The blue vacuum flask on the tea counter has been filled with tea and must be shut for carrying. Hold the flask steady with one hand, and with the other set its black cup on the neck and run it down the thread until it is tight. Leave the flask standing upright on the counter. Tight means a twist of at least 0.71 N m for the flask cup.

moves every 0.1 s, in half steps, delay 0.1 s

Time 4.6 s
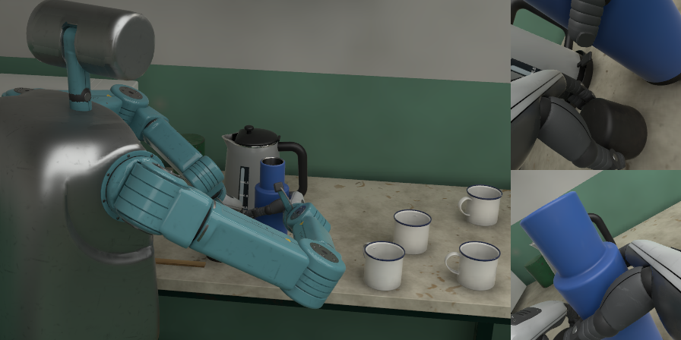C523 R514707682425534557560500580089t515498624i521606624m504597625e532683563 L490730689483598512444500417067t515496625i521413625m504415626e433661710

Rt500505500m500495500 L500470500500498500500m500510498
Rt500505500m500495500 L503440501500492500500t503461493i499528496m500513498e505468504
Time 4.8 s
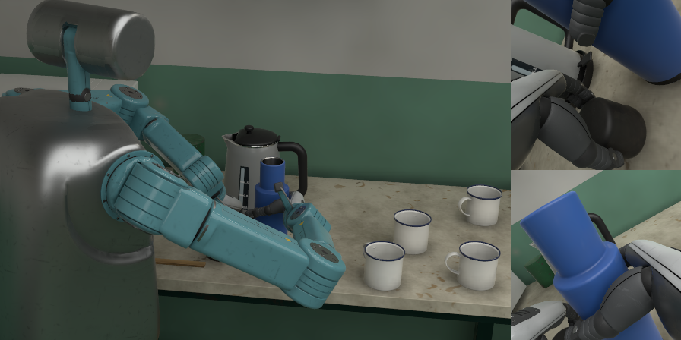C523 R514707682425534557560500580086t515500624i521606624m504594625e532683563 L490729688483598512444500417065t515494624i521413625m504414625e433661710

Rt500505500m500495500 L504414500500484500500t503462493e511456503
Rt500505500m500495500 L508398498500480500500e518438498
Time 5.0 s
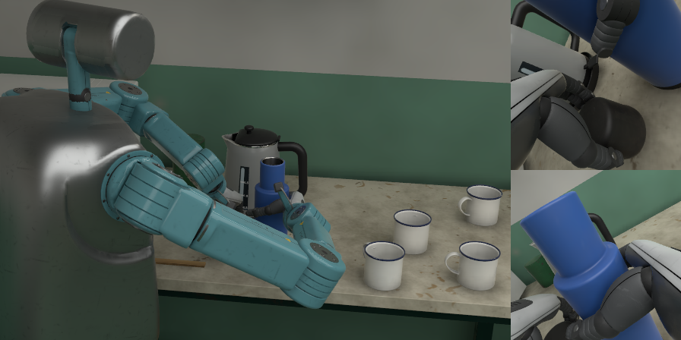C523 R514707682425534557560500580081t515503624i521606624m504591625e532683563 L490724689482598511446500416065t515494625i521413625m504414625e434658711

Rt500505500m500495500 L508396498500480500500e522414494
Rt500504500m500495500 L510394496500478500500e524394485
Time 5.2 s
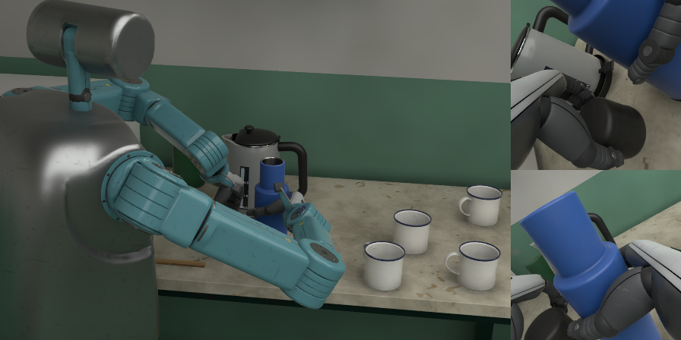C523 R514707682425534557560500580076t515506624i521606624m504588625e532683563 L491713688482598510452500412065t515494625i521413625m503415625e435652711

Rt500504500m500495500 L510394496501478502500e518386480
Rt500499500m500495500 L511394498501478502500e513384471
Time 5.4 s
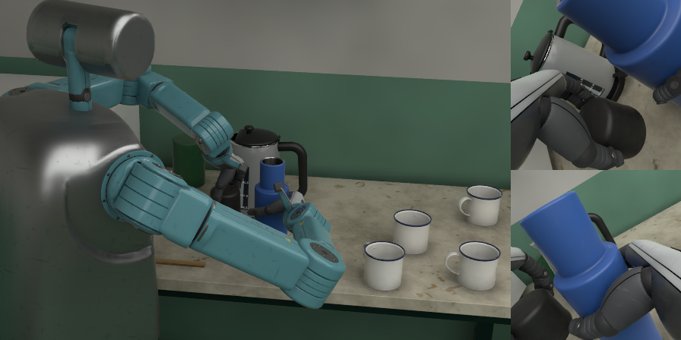C523 R514707682425534557560500580072t515508624i521606624m504585625e532683563 L492702688482598508459500409065t515494625i521413625m503415625e438641710

Rt499500500i500499500m499500500 L510394496498478501500e504388465
Rt500514499i500490503m500496499 L511394495498478501500e502392457
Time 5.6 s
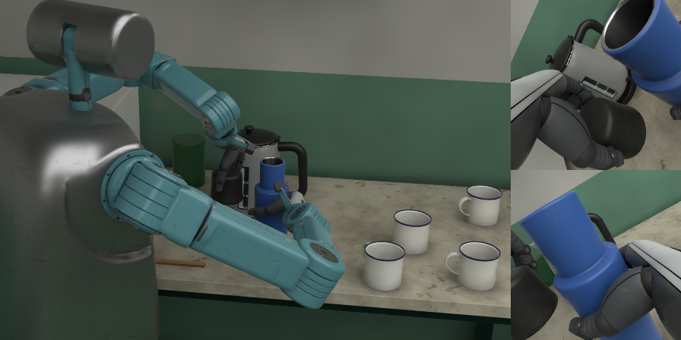C523 R514707682425534557560500580071t516509624i521606624m504583625e532683563 L493691688481598507467500406065t515494625i521413625m503415625e439629707

Rt502529496i499482504m500492498 L514396496501478502500e500396446
Rt503536492i499476504m500487497 L527400491501478502500e511416437
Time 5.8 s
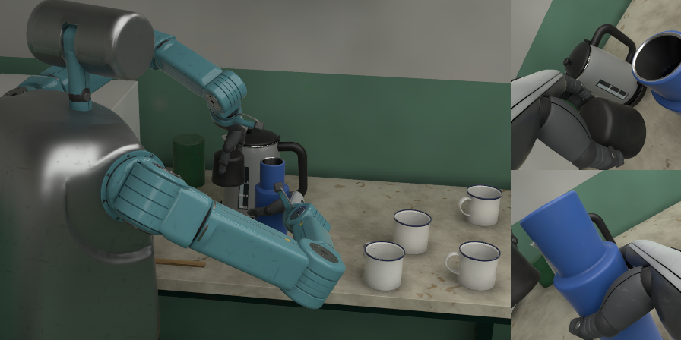C523 R514707682425534557560500580068t515510624i521603625m504583625e532683563 L494680687480598505475500403065t515494625i521413625m503415625e439617703

Ri499480503m500487497 L544412485500478500500e527450437
Rt502535491i500482502m500484497 L570442476500478500500
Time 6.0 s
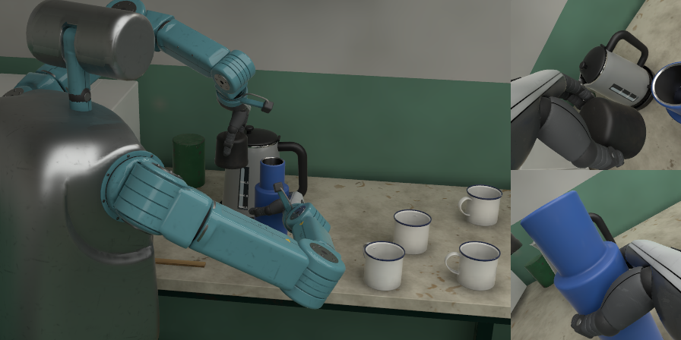C523 R514707682425534557560500580061t516514624i521596627m504582625e532683563 L496669686479598504483500402065t515494625i521413625m503415625e440608696

L584474469500480500500
L580500470502482499500e573544432
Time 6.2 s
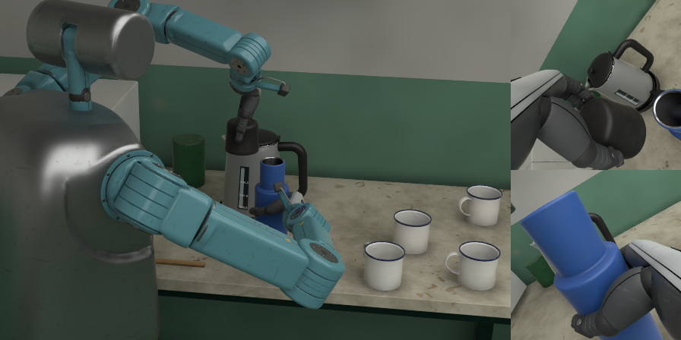C523 R514707682425534557560500580060t515514624i520594627m504582625e532683563 L503662684479598502491500400065t515494625i521413625m503415625e445606689

L565512477502486499500e559556447
Ri500488502 L541520487e540548469
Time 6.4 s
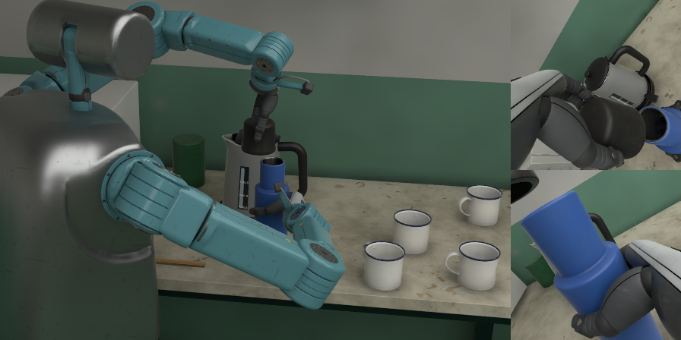C523 R514707682425534557560500580058t515514624i521592627m504581625e532683563 L512661681479598500498500400065t515494625i521413625m503415625e453610681

L520518495e518526487
L506510499e506512499
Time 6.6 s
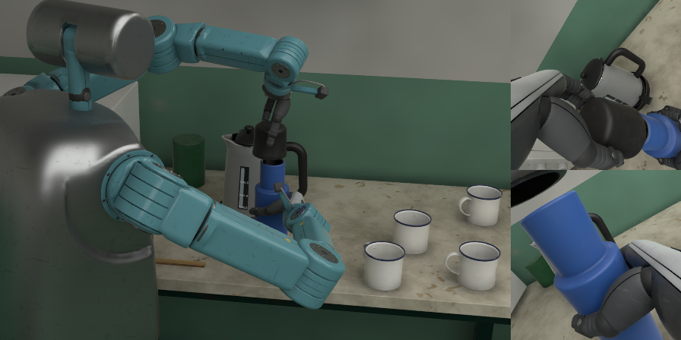C523 R514707682425534557561500580059t515514623i521593627m504581625e532683563 L517663679478598500501500400065t515494625i521413625m503415625e458616677

Ri500483502 L502504499
hold
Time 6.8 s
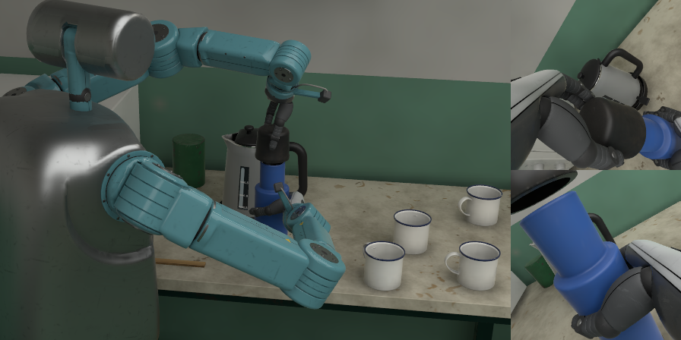C523 R514707682425534557561500580061t515513623i521597627m504581625e532683563 L518665679479598500501500400065t515494625i521413625m503415625e459617677

hold
L500508500501498497500
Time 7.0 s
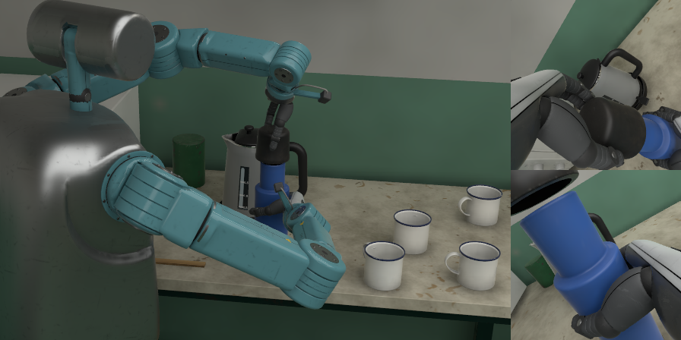C523 R514707682425534557561500580059t515513623i521593627m504581625e532683563 L518665678479598500501500400065t515494625i521413625m503415625e459617677

L500516500500498496500
L500520500498500497500t501462493m501512498e500518516
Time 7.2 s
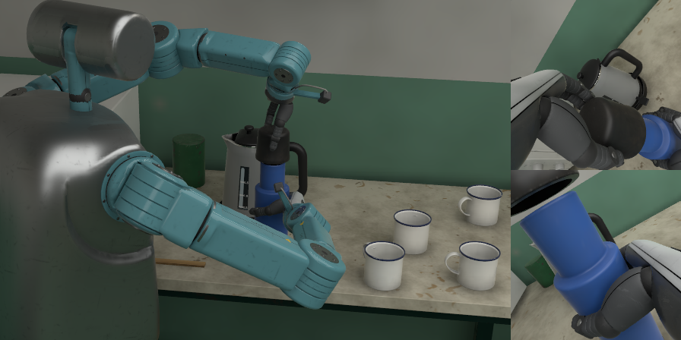C523 R514707682425534557561500580059t515513623i521593627m504581625e532683563 L518665678480598500501500400065t515494625i521413625m503415625e459617677

Rt503536492i500488502 L500516500e501520513
L498510501
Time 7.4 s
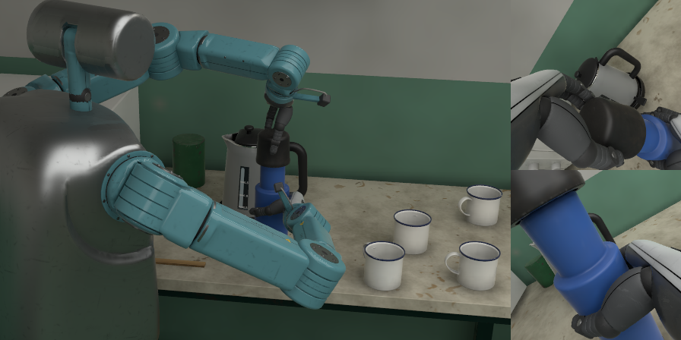C523 R514707682425534557560500580059t515513623i521593627m504581625e532683563 L518667678481598499501500400065t515494625i521413625m504415625e459619678

L500504500
Ri499481502m500487497
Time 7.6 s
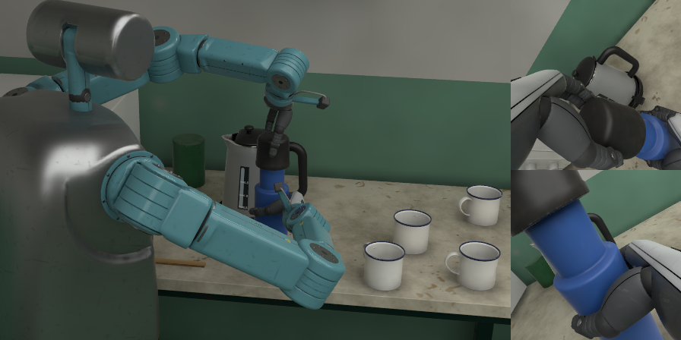C523 R514707682425534557561500580062t515513623i521598627m504581625e532683563 L518669678481598499501499400065t514494625i521413625m504415625e459621679

L500500500
L500502500
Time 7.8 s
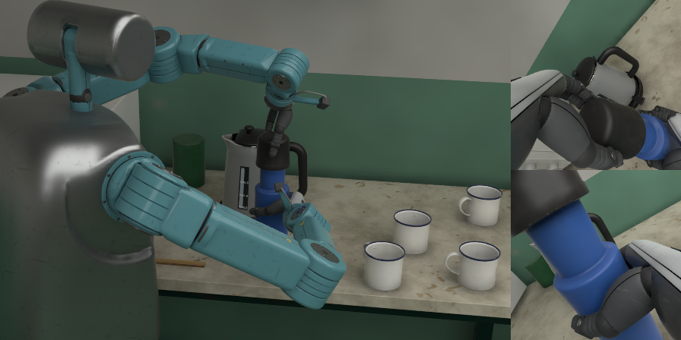C523 R514707682425534557561500580061t515513623i521597627m504581625e532683563 L518669678481598499501499400065t514494625i521413625m504415625e459621679

Ri500489502m501486497 L500510500
L500518500
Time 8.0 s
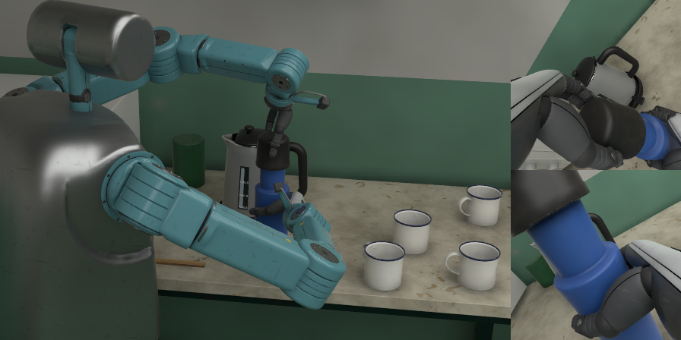C523 R514707682425534557560500580058t515513623i520591627m504581625e532683563 L518669678481598499501499400065t514494625i521413625m504415625e459621679

L498530501
L500538500
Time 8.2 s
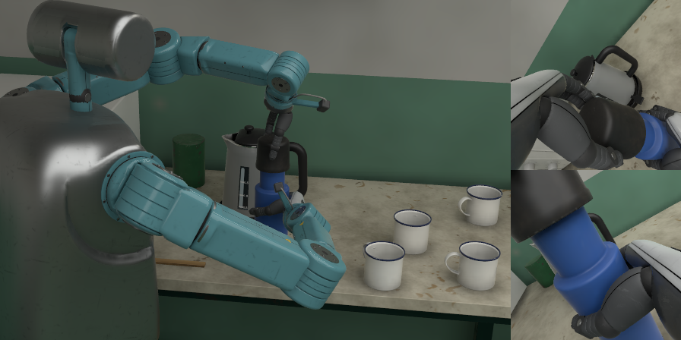C523 R514707682425534557560500580062t515513623i521598627m505581625e532683563 L518671678481598499501499400065t514494625i521413625m504415625e459622680

Ri499481503m500487497 L500538500
L500532500
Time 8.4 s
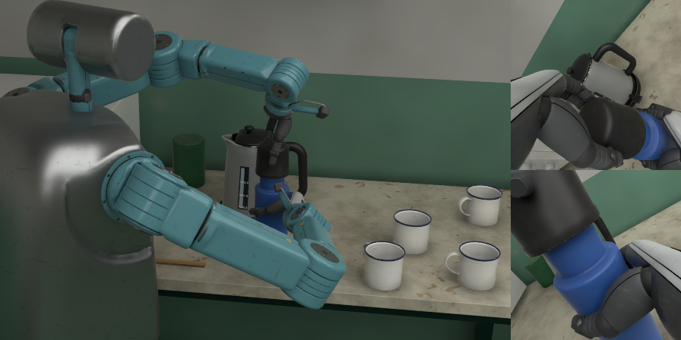C523 R514707682425534557561500580062t515513623i521599626m505581625e532683563 L518675679481598499501499400065t514494625i521413625m504415625e459624680

L500522500
L500514500
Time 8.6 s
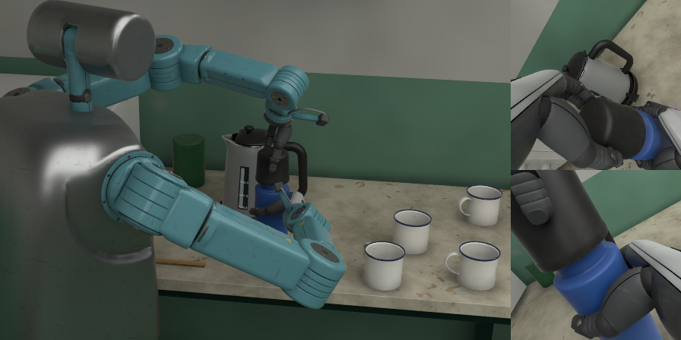C523 R514707682425534557560500580062t515513623i521598627m505581625e532683563 L518678679481598499501499400065t514494625i521413625m504415625e460626681

L500506500500502500500e502512503
L500504500500506500500t503462493e499516510
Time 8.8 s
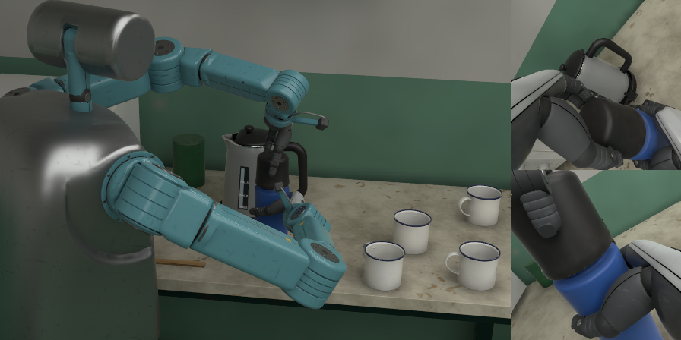C523 R514707682425534557560500580062t515513623i520598627m504581625e532683563 L518680679481598499501499400065t514494625i521413625m504415625e460626681

L500504500500514500500
L500504500500526500500
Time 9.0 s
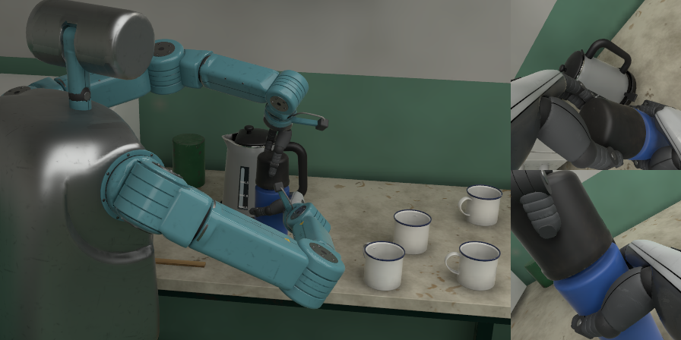C523 R514707682425534557561500580062t515513623i520598627m504581625e532683563 L518680678481598500499500400065t514494625i521413625m504415625e460628682

L500504500500550500500e472478536
L498504501500572500500
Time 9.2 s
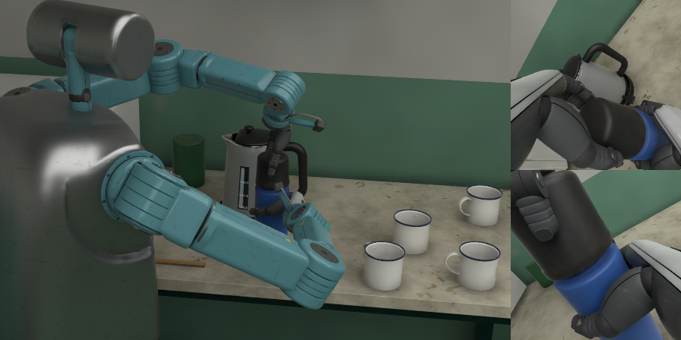C523 R514707682425534557561500580062t515513623i520598627m504581625e532683563 L518680678481598502491500400065t514494625i521413625m504415625e459628684

L497504499498584501500
Ri500483502 L497504499498588501500
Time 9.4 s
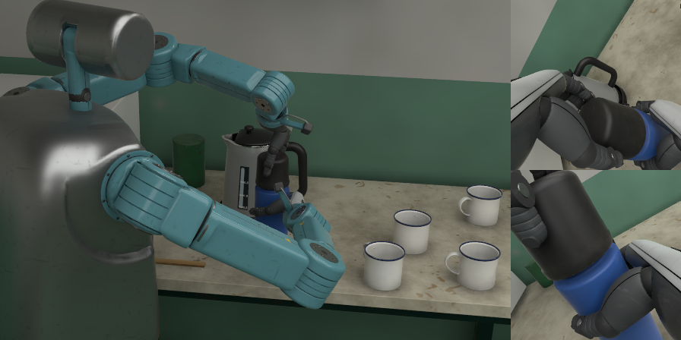C523 R514707682425534557561500580062t515513623i520598627m504581625e532683563 L518680679482598507467500406065t514494625i521413625m504415625e455625689

L497504499500590500500
L497504499500592500500
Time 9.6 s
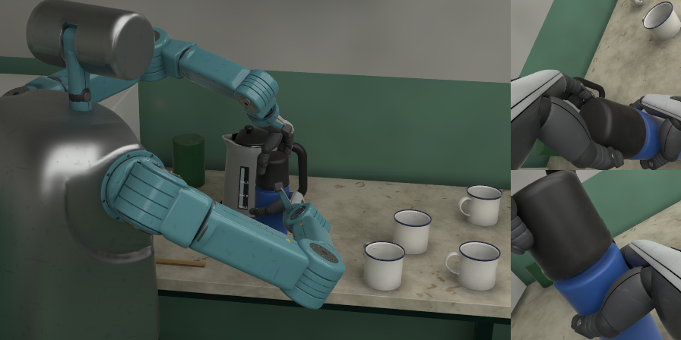C523 R514707682425534557561500580061t515513623i520596627m504581625e532683563 L518680679485598512439500421065t515494625i521413625m504415625e450624695

L497504499498592501500
Ri500490502m500486497 L497504502498590501500
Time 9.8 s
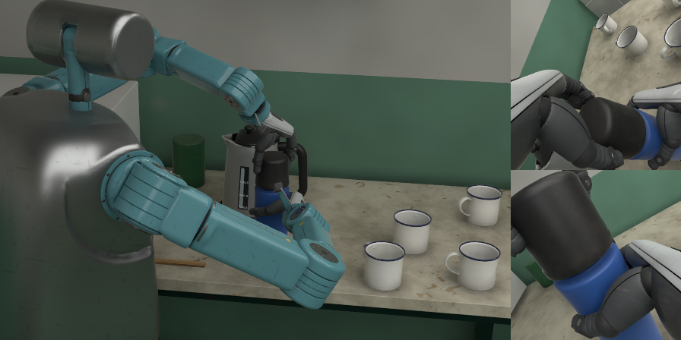C523 R514707682425534557561500580058t515513623i520592627m504581625e532683563 L518680679490598516417500445065t515494625i521413625m504415625e444625702

L496504500498590501500e444520546
L496504500500590500500
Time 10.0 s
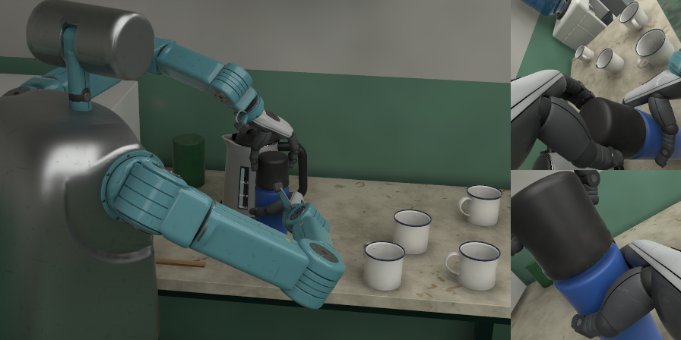C523 R514707682425534557561500580060t515513623i520594627m504581625e532683563 L518680679495598518403500474065t515494625i521413625m504415625e438627707

L497504502500590500500
L497504502498590501500
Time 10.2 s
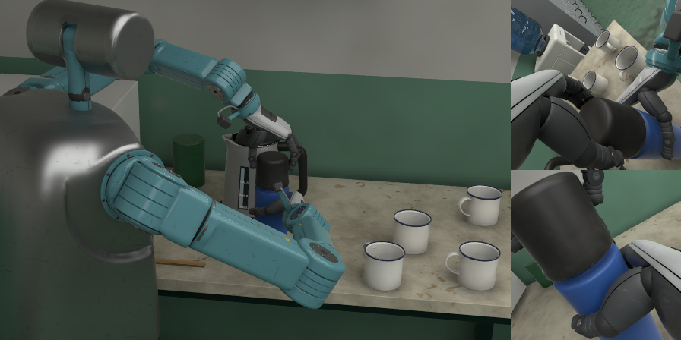C523 R514707682425534557561500580062t515513623i521599626m504581625e532683563 L518680679501598519400500506065t515494625i521413625m504415625e432629711

L498504504498590501500
L498504504500592500500
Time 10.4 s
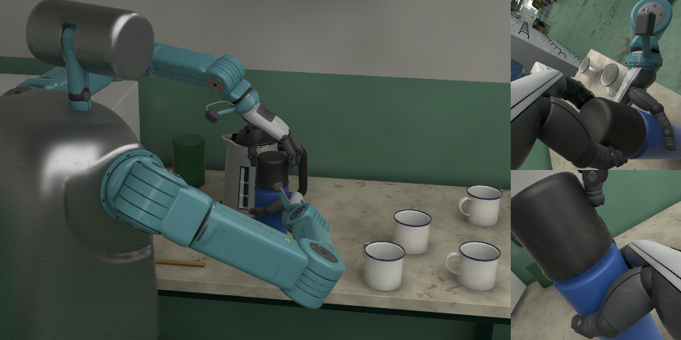C523 R514707682425534557561500579063t515513623i521600626m504581625e532683563 L518680679507598518407500537065t515494625i521413625m504415625e429632714

L498504504500592500500
L499504503501590502500
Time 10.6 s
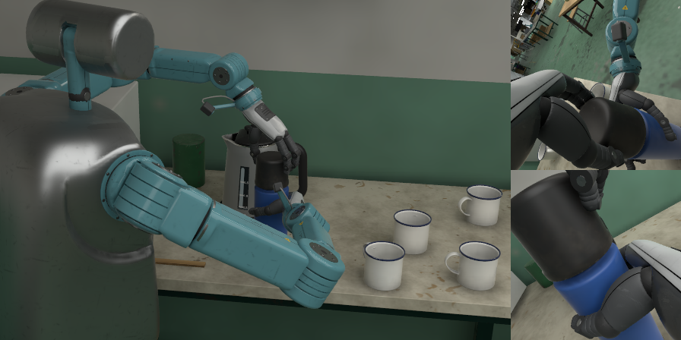C523 R514707682425534557561500579063t515513624i521600626m504581625e532683563 L518680679513598515424500565065t516494625i521413625m504415625e429636715

L500504504501584502500
L499504503500576500500e549512470
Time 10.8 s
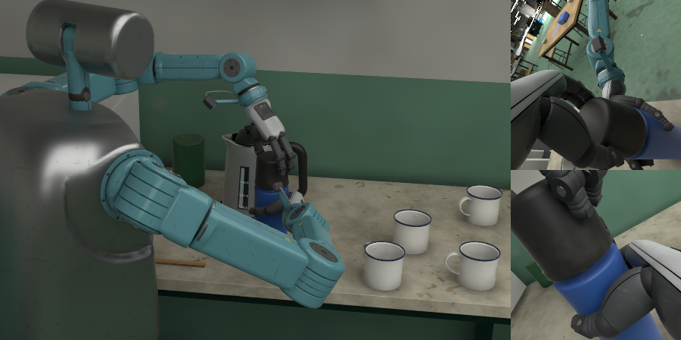C523 R514707682425534557561500579063t516513624i521600626m504581625e532683563 L518680679517598510449500586065t516494625i521413625m504415625e432641713

L498504504500556500500
L499504503501536502500
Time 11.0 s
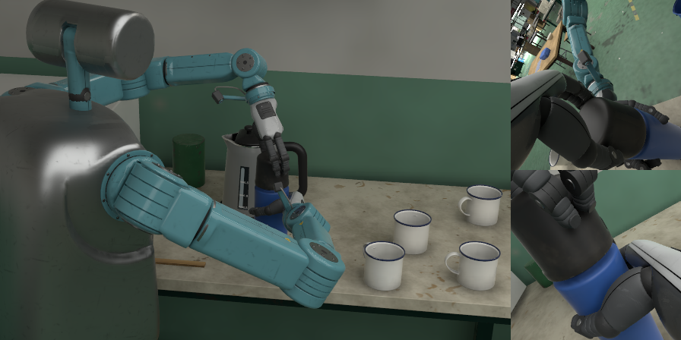C523 R514707682425534557561500580063t516513624i521600626m504581625e532683564 L518680679519598505474500597065t516494625i521413625m504415625e437642710

L499504503501518502500
hold
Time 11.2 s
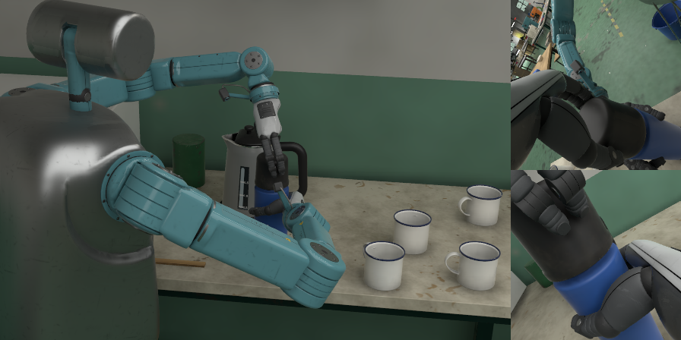C523 R514707682425534557561500580063t516513624i521600626m504581625e532683563 L518680679519598502488500599065t516494625i521413625m504415625e440642708

Ri500483502m500487497
hold
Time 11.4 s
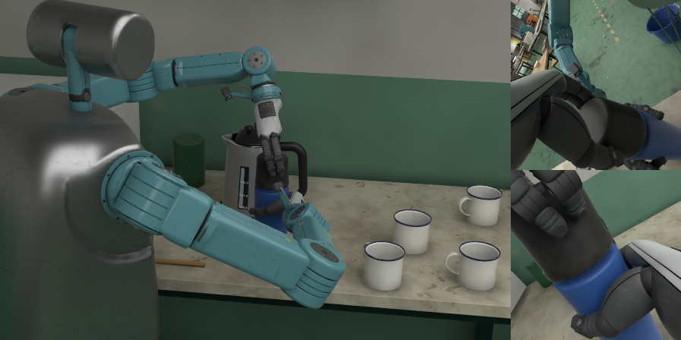C523 R514707682425534557561500580063t516513624i521600626m504581625e532683563 L518680679519598502491500600065t515494625i521413625m504415625e441643707

Lt501471496i499521498m501509499
Lt500490500i500507500m500503500
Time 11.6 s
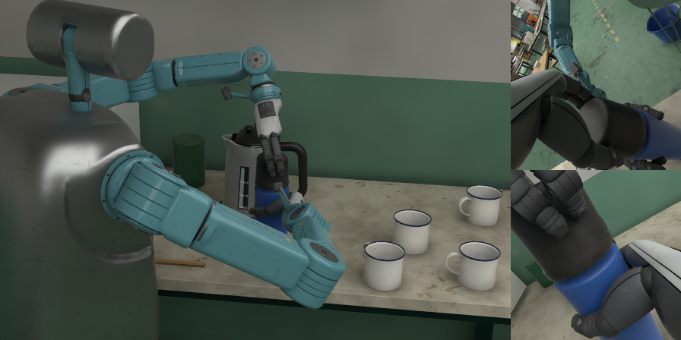C523 R514707682425534557561500580059t516514624i521593627m504581625e532683563 L518680679519598502491500600065t515494625i521413625m504415625e441643707

Rt502534493i500491502m500485497 L499504503501498502500t500501500i500499500m500499500
L498502501502492499500t500501500i500499500m500499500
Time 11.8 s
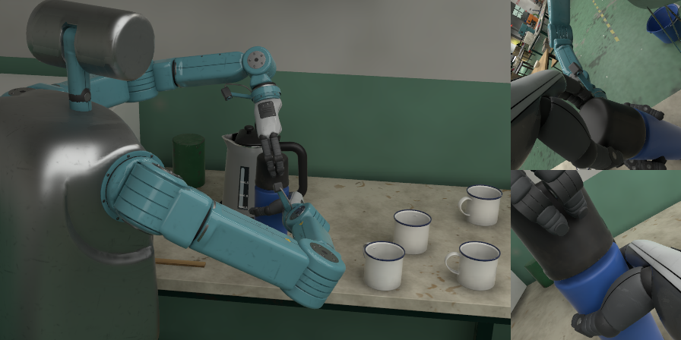C523 R514707682425534557560500580058t516514624i521592627m504582625e532683563 L518680679519598502491500600066t515494625i520413625m503414625e441643707

L497498502501482497500t501501500i500499500m500498500
L497498502501466497500t501502500i500498500m500498500
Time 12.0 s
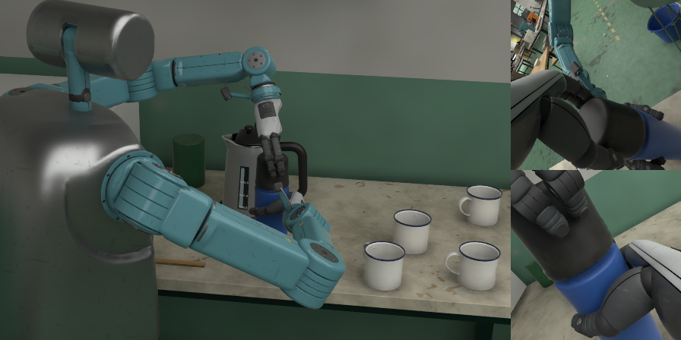C523 R514707682425534557560500580060t516514624i521596627m504581626e532683563 L518680679519598503488500599069t515496624i521411625m503413625e440643708

L498500501499448498500t501505500i500495500m500495500
L500500500500428500500t500506500i500493500m501493500e449476529
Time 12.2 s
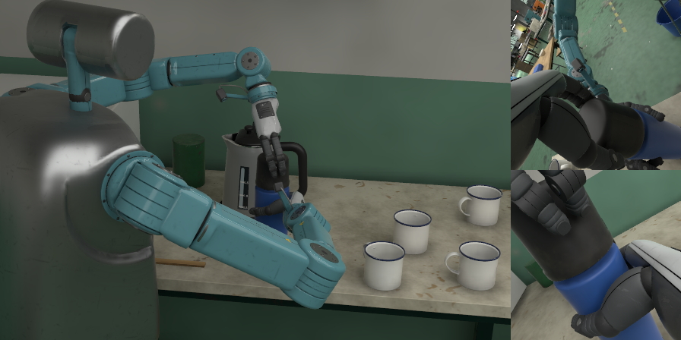C523 R514707682425534557560500580061t516513624i521597627m504581626e532683563 L518680679520598505477500597071t515497624i521410625m503411625e437643710

L502498499500412500500t500504500m501493500
L502498496499408498500t500501500i500499500m501497500
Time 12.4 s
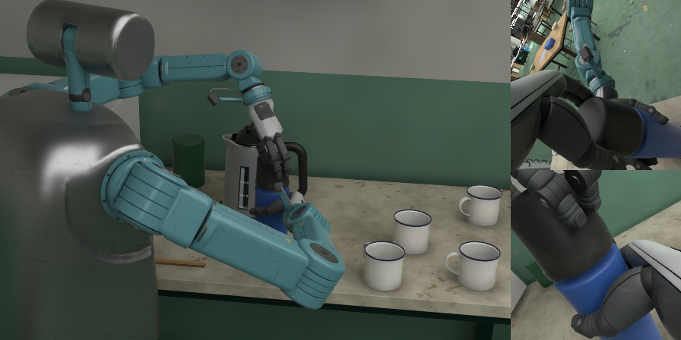C523 R514707682425534557560500580061t515513624i521596627m504581626e532683563 L518680679518598510454499589079t515501624i521405625m504407625e432641713

Ri500487502m500486497 L501500495499410498500i500502500m500501500
L501498497500408500500e503466493
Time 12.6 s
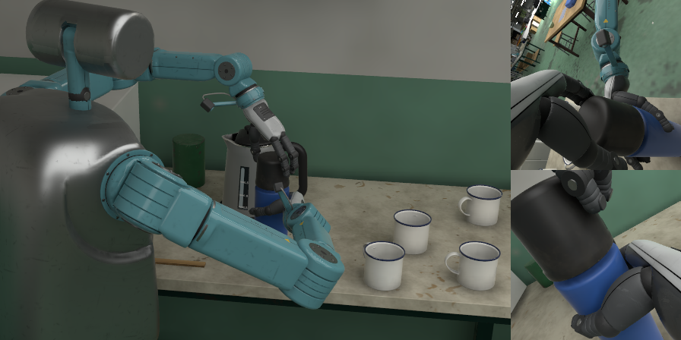C523 R514707682425534557560500580061t515513624i521597627m504581626e532683563 L518680679514598516427499568084t515502624i521403625m504403625e429636715

L502498496500404500500
L505500497499400498500
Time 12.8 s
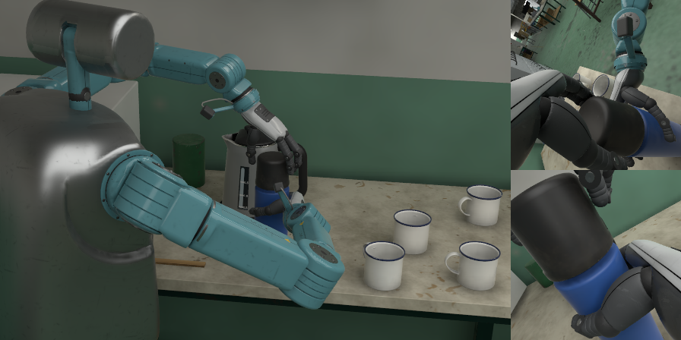C523 R514707682425534557560500580060t515513624i521595627m504581626e532683563 L517680679508598520409499541082t515502624i521405625m504405625e429632714

L506498499499396498500
L504498500500394500500
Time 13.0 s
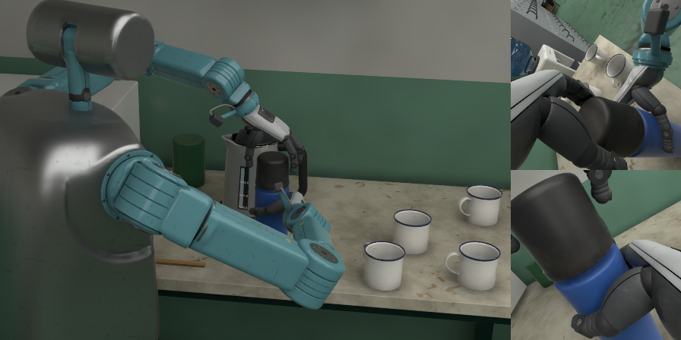C523 R514707682425534557560500580060t515513624i521595627m504581626e532683563 L518680679501598521400499506082t515502624i521405625m504405625e432629711

L504498502502392499500
L504500502502390499500e575484426
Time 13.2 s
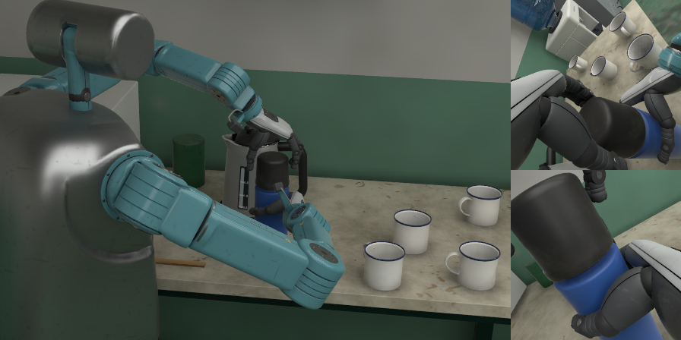C523 R514707682425534557560500580060t515513624i521595627m504581626e532683563 L518680679493598519405499469082t515502624i521405625m504405625e439627706

L503502501501390502500
L501500502501392502500
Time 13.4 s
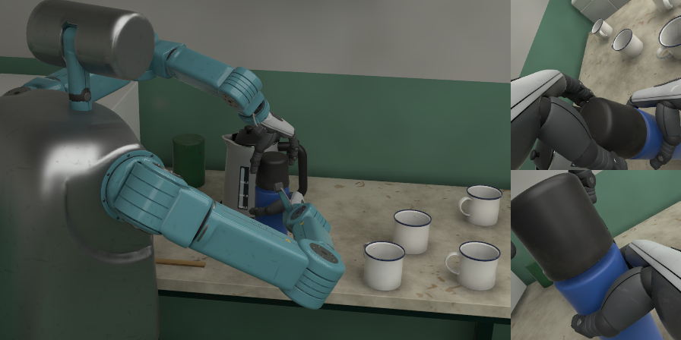C523 R514707682425534557560500580060t515513624i521595627m504581626e532683563 L518680679487598515424500434082t515502624i521405625m504405625e447626699

L501502502500392500500
L501500502500404500500
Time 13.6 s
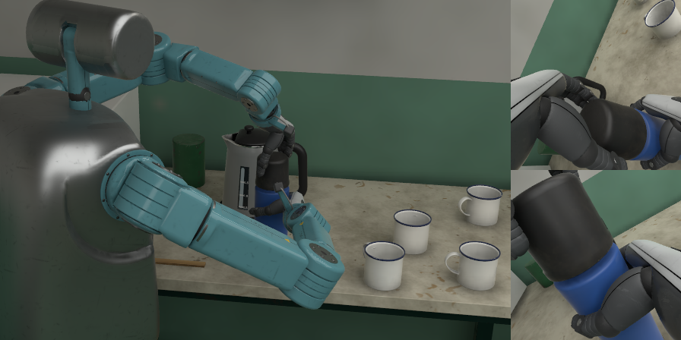C523 R514707682425534557560500580060t515513624i521595627m504581626e532683563 L518680679482598509455500410082t515502624i521405625m504405625e454627691

L499500498499432503500
L497502499501460502500
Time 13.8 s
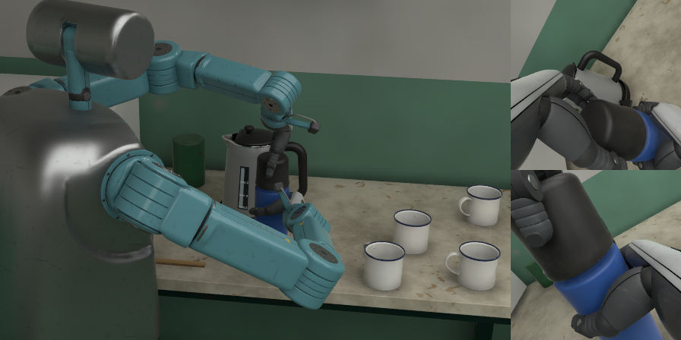C523 R514707682425534557560500580060t515513624i521595627m504581626e532683563 L518680679480598502491500400082t515502624i521405625m504405625e459630684

L498502501
L500500500500496500500
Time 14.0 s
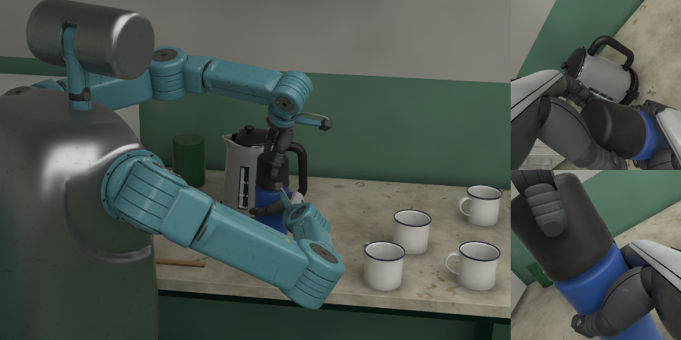C523 R514707682425534557560500580060t515513624i521595627m504581626e532683563 L518680679479598499507500400082t515502624i521405625m504405625e462631680

L500500500
hold
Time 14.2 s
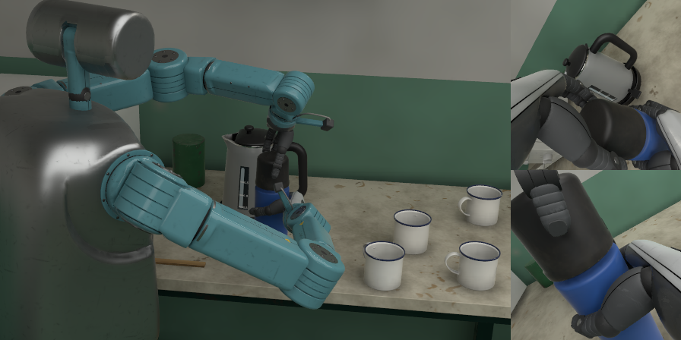C523 R514707682425534557560500580060t515513624i521595627m504581626e532683563 L518680679479598498509500400082t515502624i521405625m504405625e462631679

Lt500495500i500507500m500505500
Lt500489500i500512500m500511500
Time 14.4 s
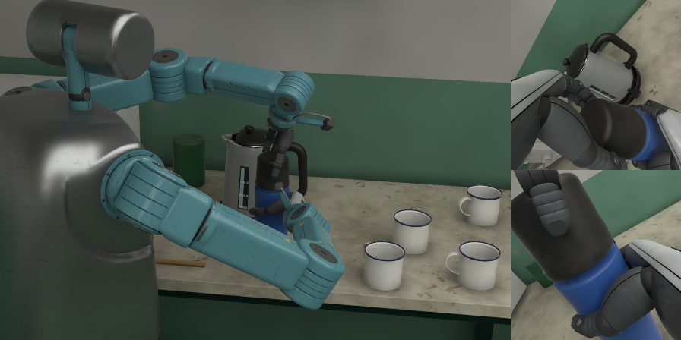C523 R514707682425534557560500580060t515513624i521595627m504581626e532683563 L518680679479598498509500400082t515502624i521405625m504405625e462631679

Lt500488500i500513500m500512500
Lt500497500i500501500m500506500
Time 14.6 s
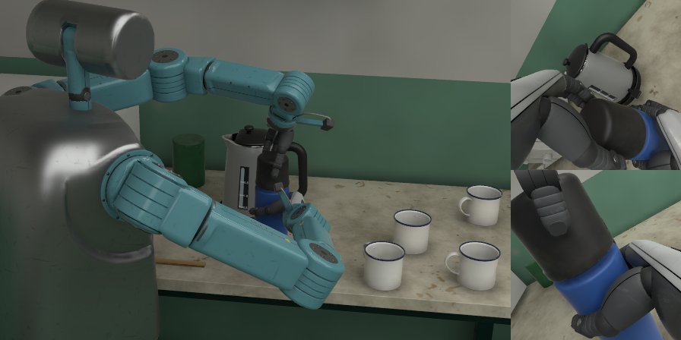C523 R514707682425534557560500580060t515513624i521595627m504581626e532683563 L518680679479598498509500400071t515497625i521412625m504410625e462631679

Lt500488500i500508500m500500499
Lt501473498i500517499m500505499
Lt502461494i500526497m500510498
